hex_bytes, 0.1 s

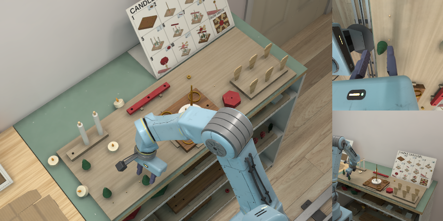R -141 1322 621, -21 94 -27, -79 -1 61, 42. Base. Camera 1400, -4 84 54, 100 5 0

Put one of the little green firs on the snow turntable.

7E67F98668008008006C6800800800
